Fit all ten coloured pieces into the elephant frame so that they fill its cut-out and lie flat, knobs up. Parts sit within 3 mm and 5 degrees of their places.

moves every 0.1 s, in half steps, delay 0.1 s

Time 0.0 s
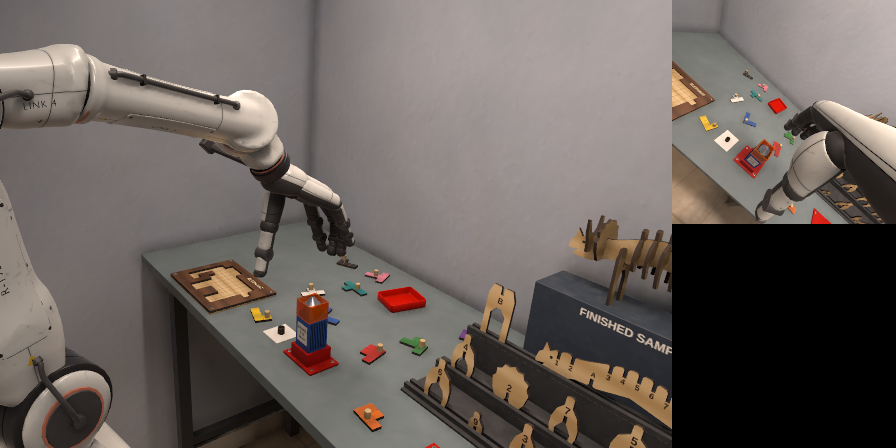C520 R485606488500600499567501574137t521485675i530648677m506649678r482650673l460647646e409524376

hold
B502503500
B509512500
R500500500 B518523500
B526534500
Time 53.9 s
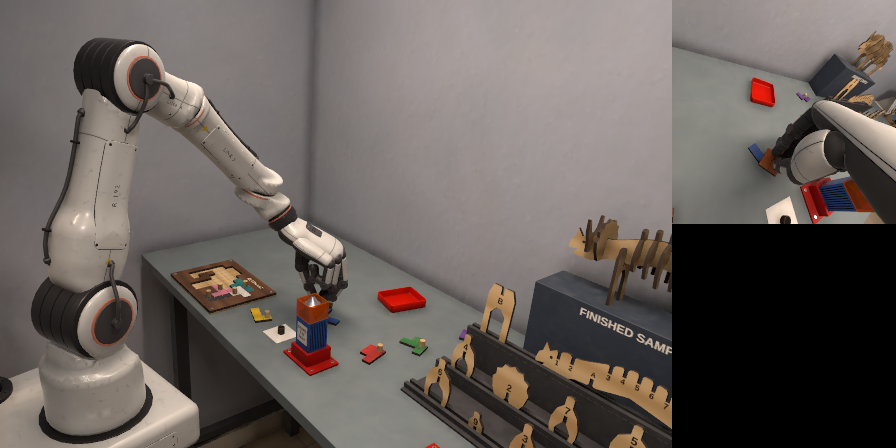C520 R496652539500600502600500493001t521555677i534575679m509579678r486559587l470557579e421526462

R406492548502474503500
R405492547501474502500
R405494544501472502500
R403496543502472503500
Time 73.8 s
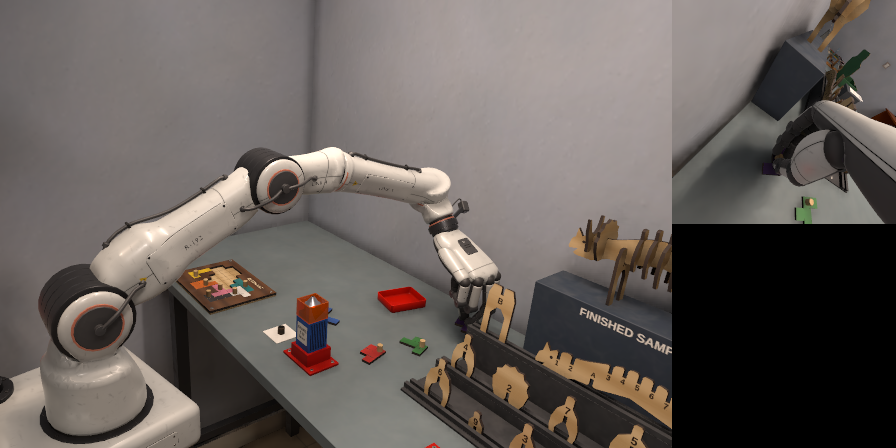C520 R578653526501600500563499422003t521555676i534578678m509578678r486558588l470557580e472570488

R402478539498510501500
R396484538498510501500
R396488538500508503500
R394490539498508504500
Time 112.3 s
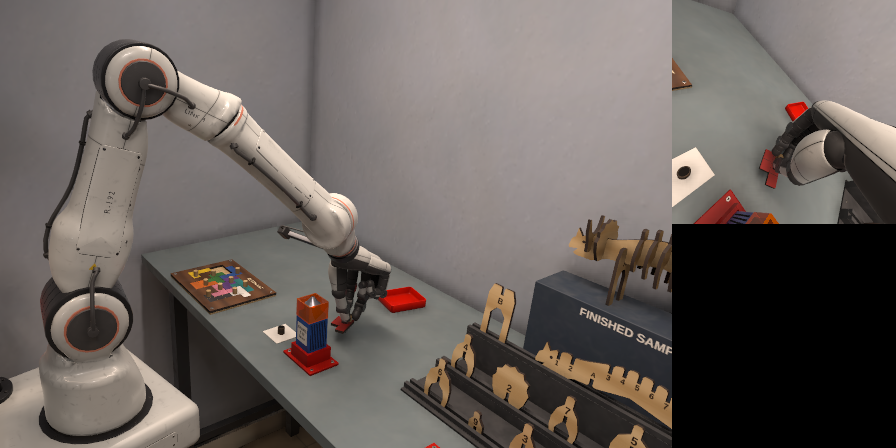C520 R511654526500600499549501587001t522555676i534576678m509579678r486558588l470557580e430526453

R418498574504468502500
R421496572504470502500
R419492571502472503500
R415490569502474503500
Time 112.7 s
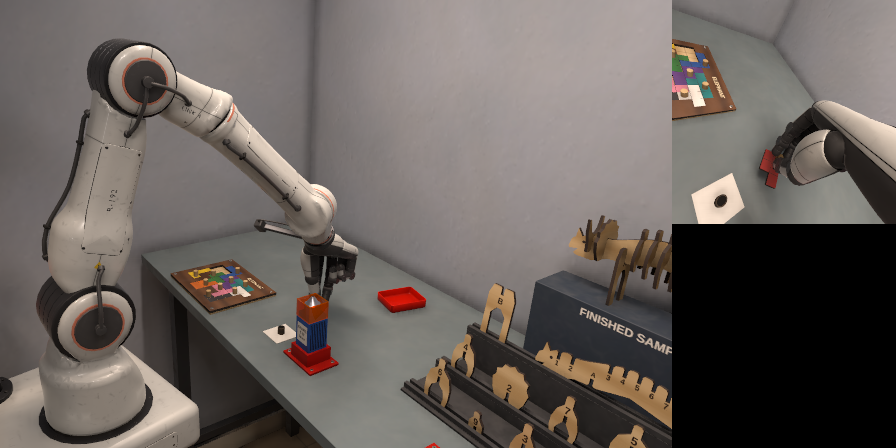C520 R494654542499600501528500596001t522555676i534576678m509579678r486558588l470557580e428526456

R413488568504476502500
R414484565503476500500
R414482565503476500500
R415484567504476502500
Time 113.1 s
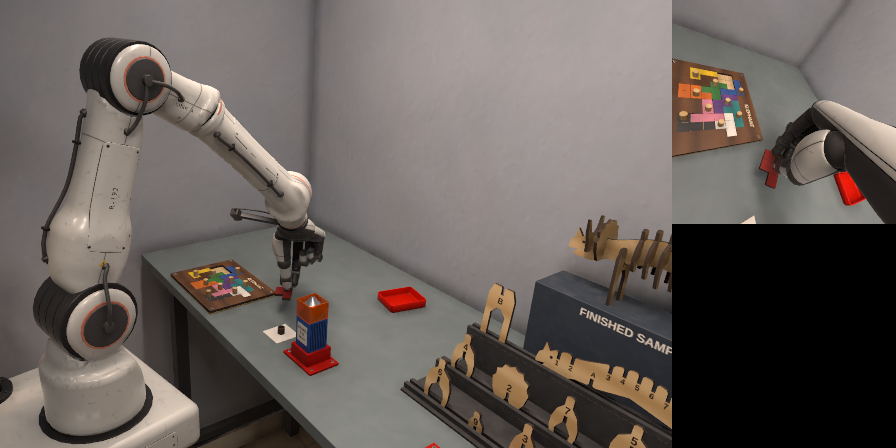C520 R475652556499600500509500600001t522555676i534576678m509579678r486558588l470557580e425526459

R416486568504474502500
R417488570504472502500
R420492570502472503500
R421496575502470503500
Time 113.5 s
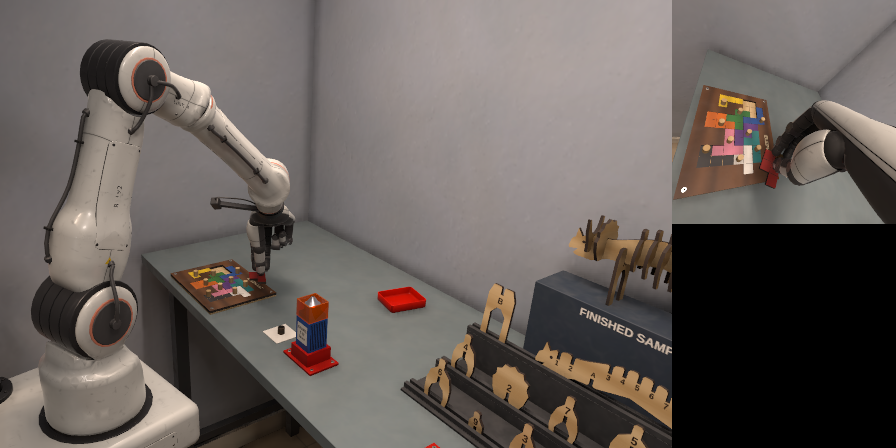C520 R457649571499600501489499599001t522555676i534576678m509579678r486558588l470557580e423527463

R422500576504468502500
R425504577504466502500
R427510575503466500500
R431516572504468502500
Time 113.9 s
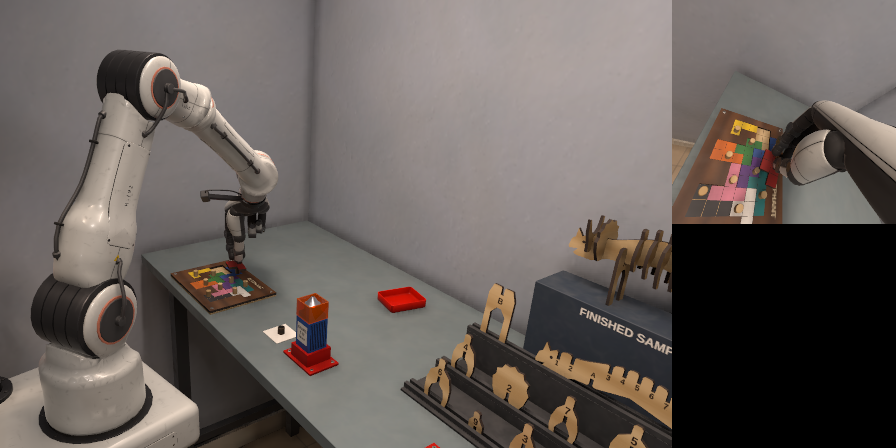C520 R442650586499600501468498595001t522555676i534576678m509579678r486558588l470557580e424531475

R440522560504472502500
R457528545504478502500
R473528528504488502500
R491526512504496502500
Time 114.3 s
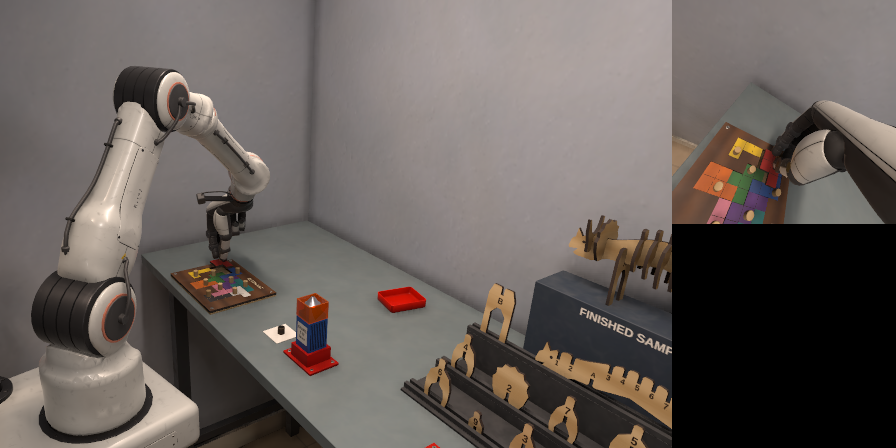C520 R428656600498600501448498585001t522555676i534576678m509579678r486558588l470557580e424538488

R500514503
hold
hold
hold
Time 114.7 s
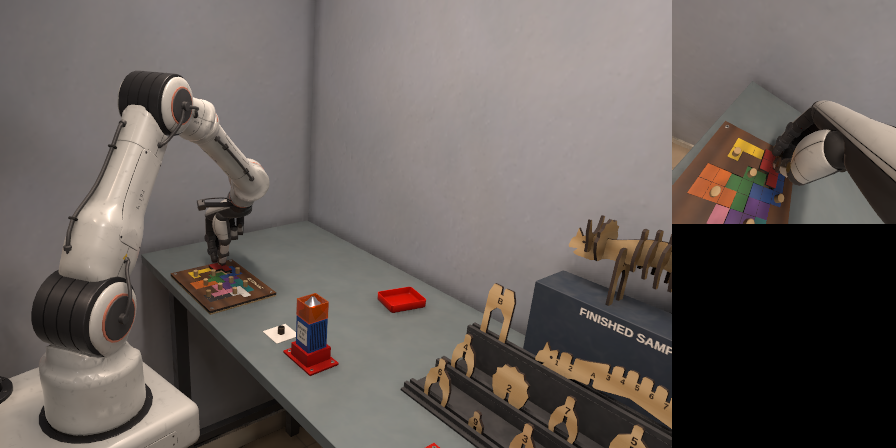C520 R428659601498600502447497585001t522555676i534576678m509579678r486558588l470557580e425540491

hold
hold
R502496496
hold
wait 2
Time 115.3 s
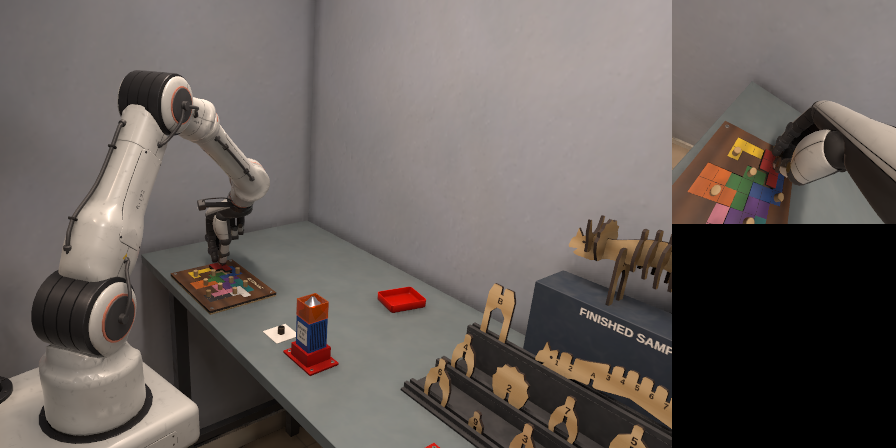C520 R428659601498600503448496585001t522555676i534576678m509579678r486558588l470557580e425540491

R500500497
R500502497500498500500
R500504497
R499504498
R500502497
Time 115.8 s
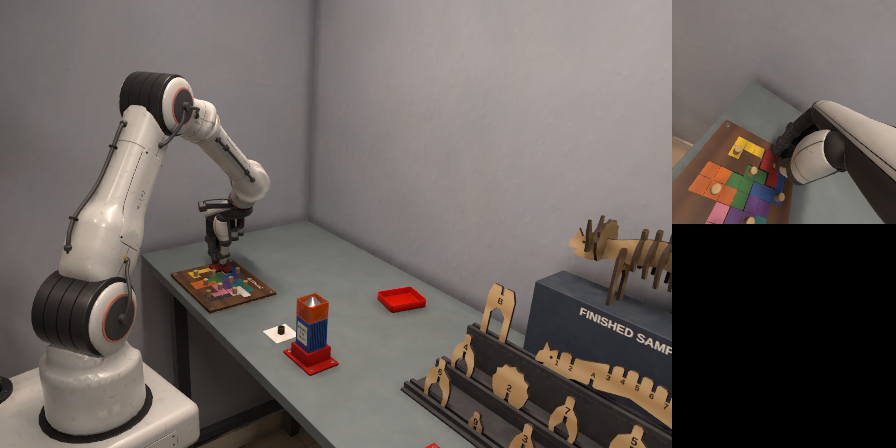C520 R428660601497600503447496585001t522555676i534576678m509579678r486558588l470557580e425540491

R500502497
R500502497
Rt500503500m499497499r500500499l500500499
hold
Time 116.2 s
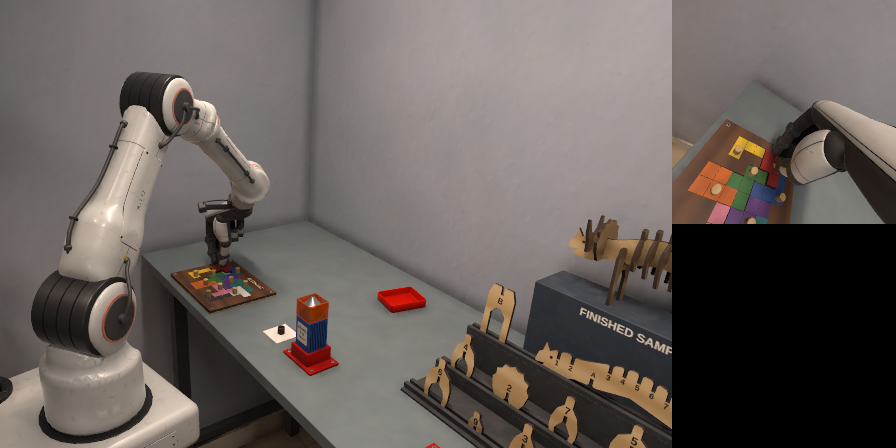C520 R428660601497600503447496585001t522555676i534576678m509578678r486558588l470557580e425540491

hold
R500496497
R500492497
R503490498502500509500
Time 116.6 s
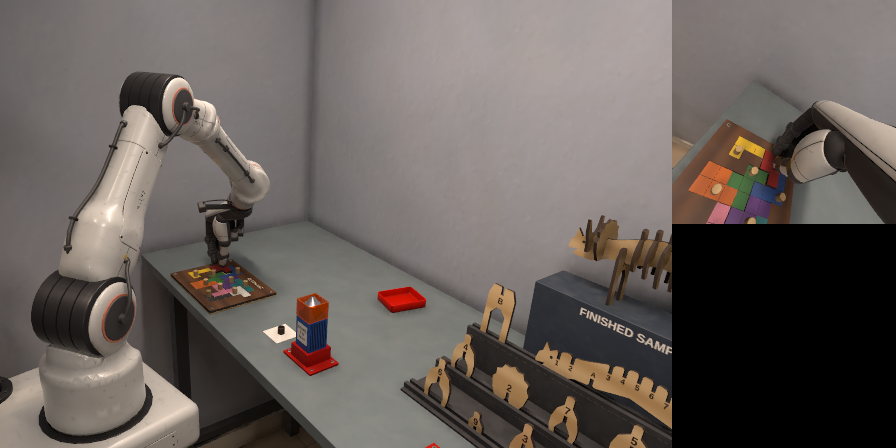C520 R428660601498600503447496585000t522555677i534577678m508577678r486558588l469557579e425540491

R506492498502500516500
R506496498501500512500
hold
hold
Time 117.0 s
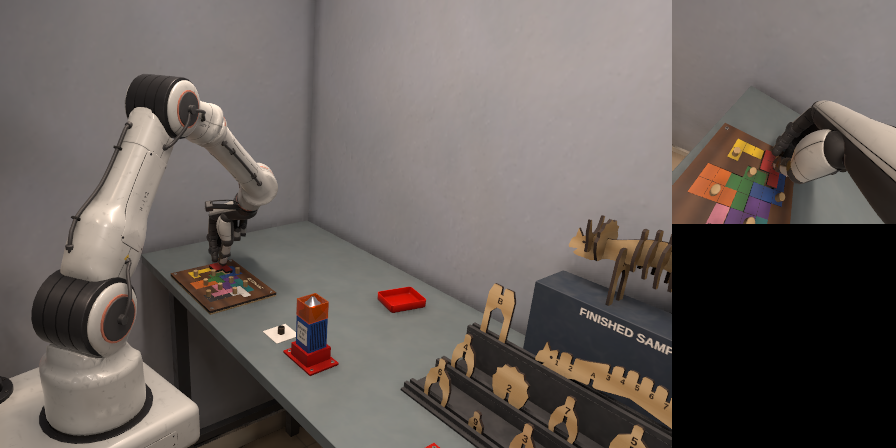C520 R428659601490599503447492585000t522555677i534576678m508577678r486558588l469557579e427541492

hold
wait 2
R500498497494502499500
R500498500489504498500
R500498500492504499500
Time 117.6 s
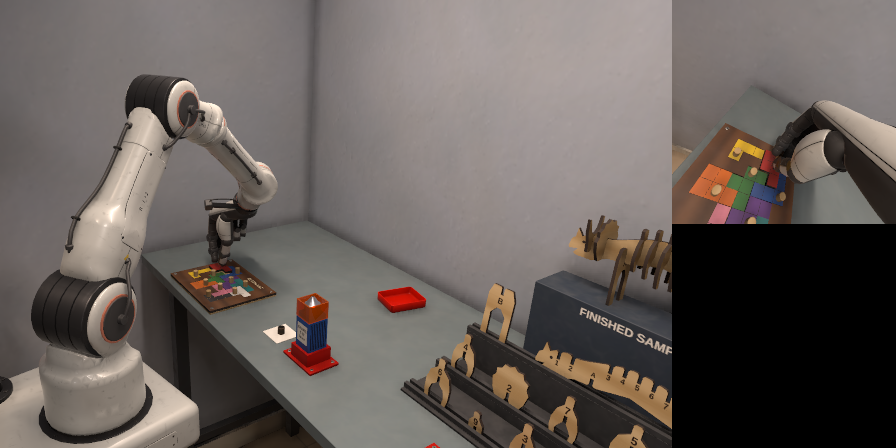C520 R428659601490600500448495585000t522555677i534576678m508577678r486558588l469557579e427541492

R499500498
R500500497
R500502497
R500504497
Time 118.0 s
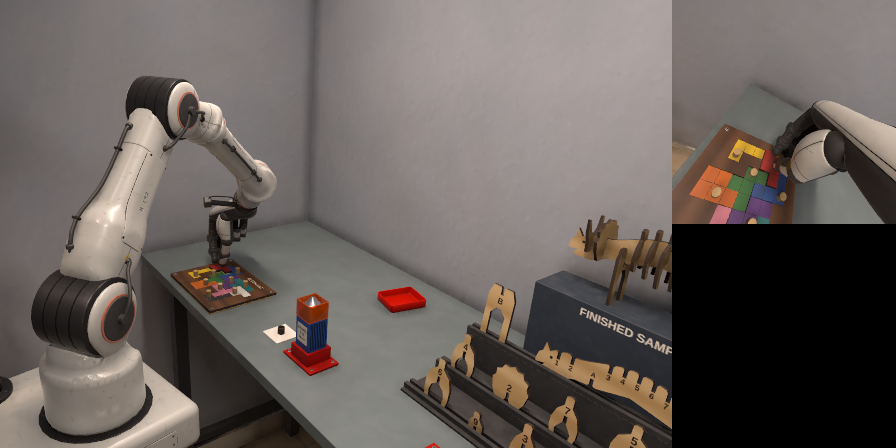C520 R428660601491600498449497586000t522555677i534576678m508577678r486558588l469557579e427542493

R500504497
hold
hold
hold
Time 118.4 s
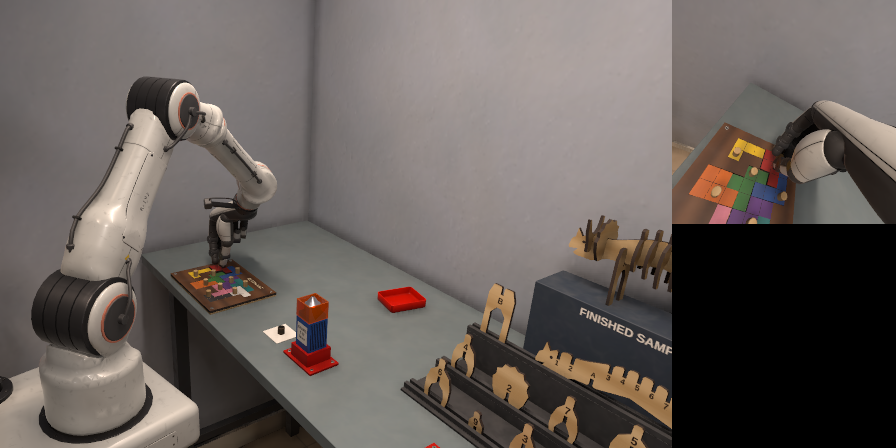C520 R428661601491600498449497586000t521555677i534576678m508578678r486558588l469557579e427542494

R499494496
R498490497
R498490497505500496500
R498492497507502492500
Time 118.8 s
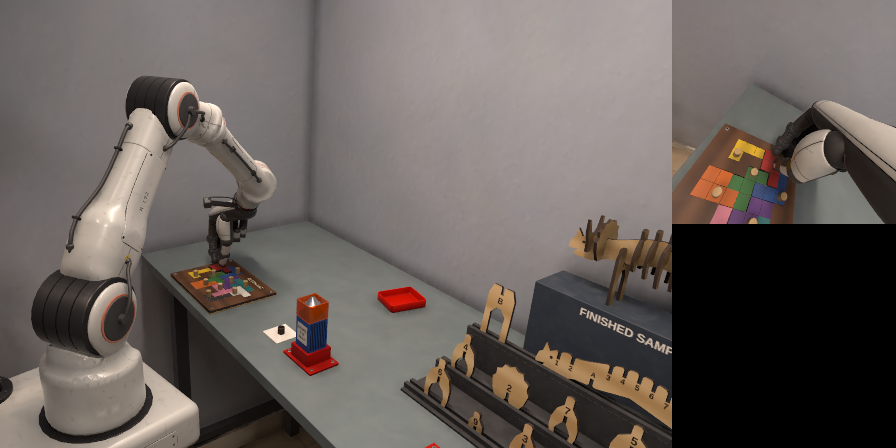C520 R428660601491600498449497586000t521555677i534576678m508578678r486558588l469557579e427542493

R499494496505502494500
R500496497
hold
hold
R500500497
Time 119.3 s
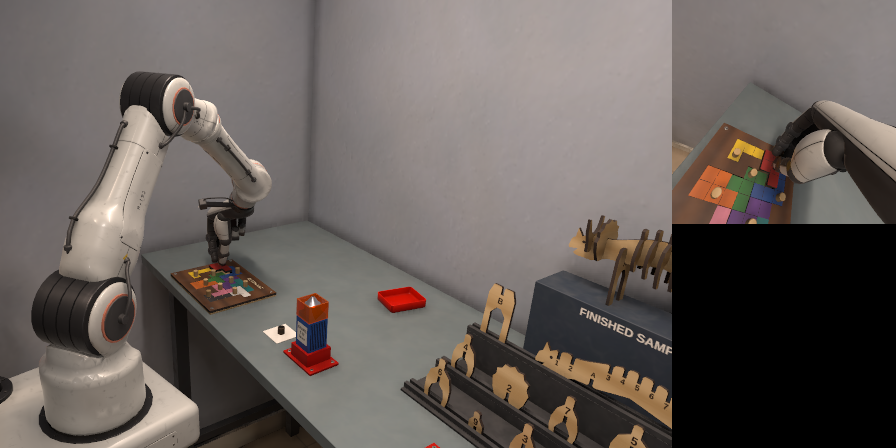C520 R428659601495600501450496586000t521555677i534576678m508578678r486558588l469557579e426540491

R500502497498502501500
R500502497
R502502499
R500502497
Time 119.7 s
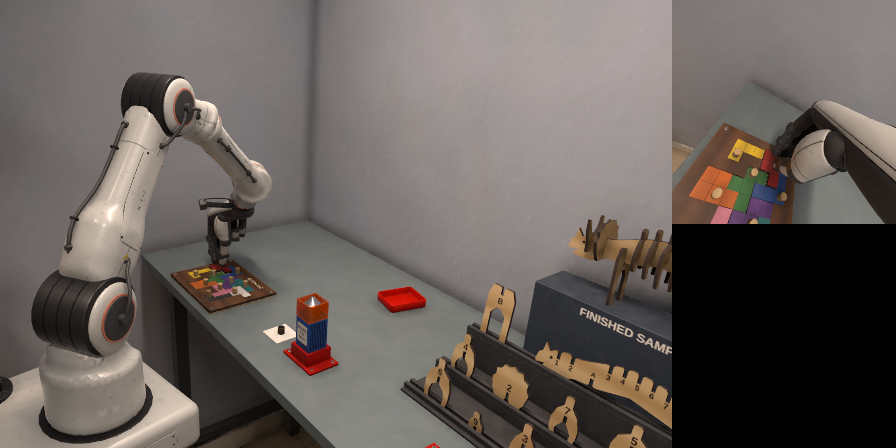C520 R428660601494600501451497587000t521555677i534576678m508578678r486558588l469557579e426540492

R500504497
hold
hold
hold
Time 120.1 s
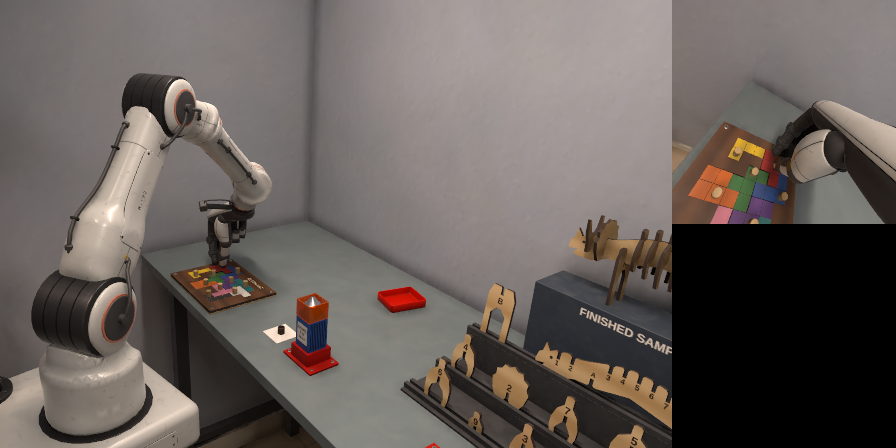C520 R428661601494600501451497587000t521555677i534576678m508578678r486558588l469557579e426541492

R500500497
R500502497502498499500t500504499l501500500
Rt500500499i499501500m501502500r500500501l501500501
R500500497500502500500t500493500i500508501m501507500r500500503l501499503
Rt500489500i500512501m500511500r500498504l501498504
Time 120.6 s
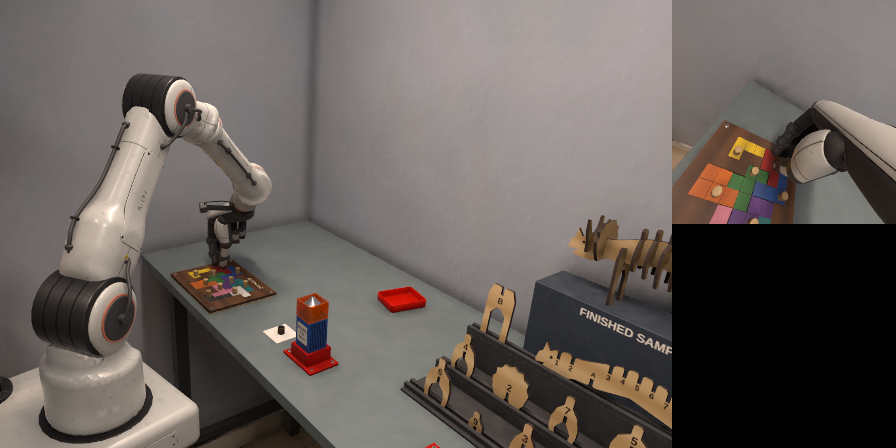C520 R428661601495600501450496586001t521555677i534577678m509578678r486558588l470557579e426541492

R498496497t500490500i501512501m500510500r500500503l500499504
R498488497t500492500i500506499m500505500r500500503
R500480497t500497500
R500474497i499500499
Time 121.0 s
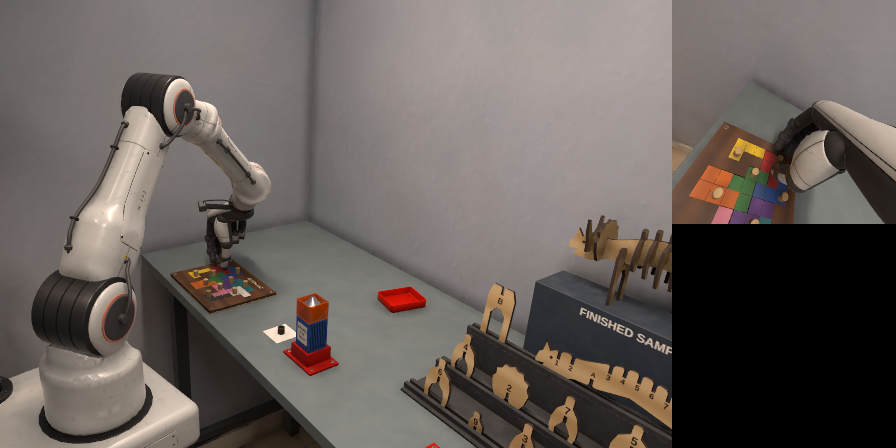C520 R428660601495600501451497587025t521543677i534589678m509589678r486557593l470555584e426541492

R500468497
R500458497t500501500
R500448500500500497500t500498500i500503500m500503500
R499438498499500496500t500492500i500508500m500509500
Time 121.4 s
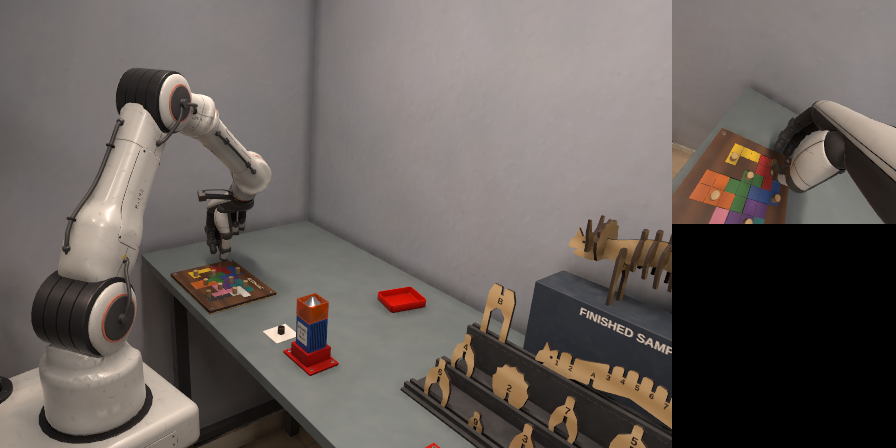C520 R428654601495600501451496587025t521543677i534589678m509589678r486557593l470555584e425538489

R499432498496498495500t500486500i500513500m500514500
R500436497t500483500i500516500m500516500
R500448497498500497500i500512500
R499464498499500496500m500506500
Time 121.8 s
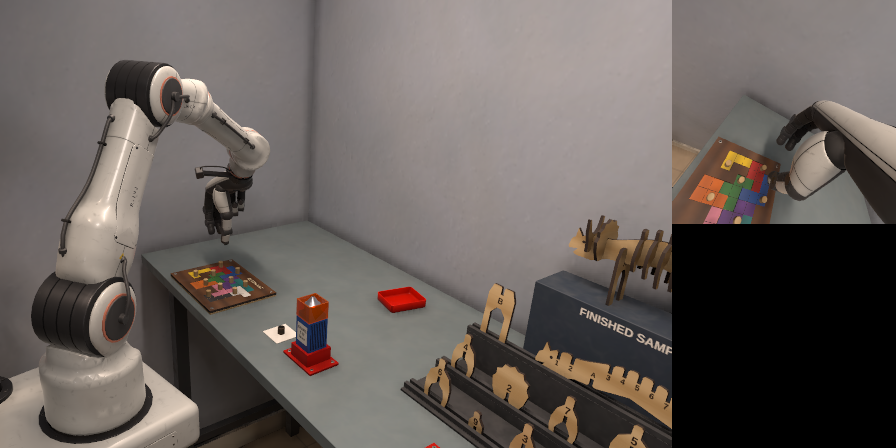C520 R428641601498600500450499587052t521530677i534603678m509604678r486557593l470555584e423535484

R499478498
R500490497
hold
hold
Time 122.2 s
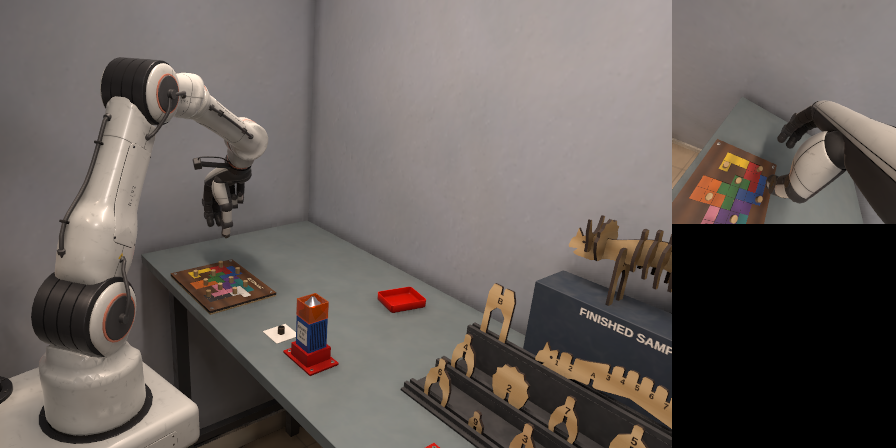C520 R428636601500600499450500587065t521524677i534609678m509610678r486557593l470555584e422534483

hold
hold
hold
hold
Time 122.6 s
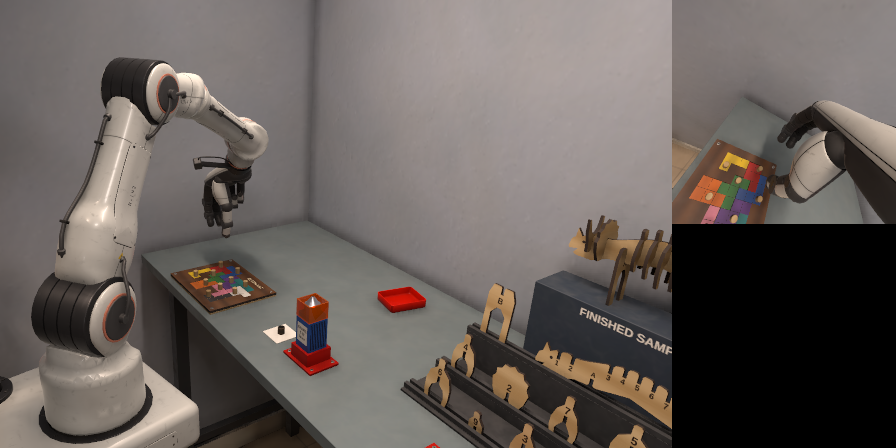C520 R428636601499600499450500587065t521524677i534609678m509610678r486557593l470555584e422534483

hold
hold
hold
hold
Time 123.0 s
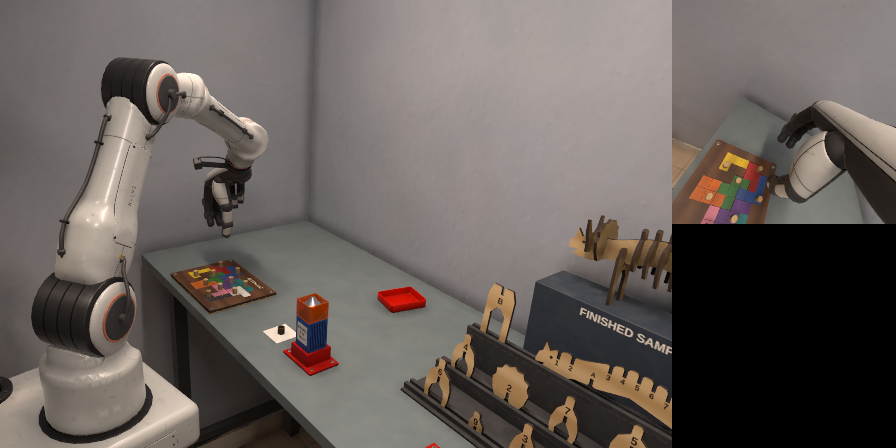C520 R428636601499600499450500587065t521524677i534609678m509610678r486557593l470555584e422534483

done
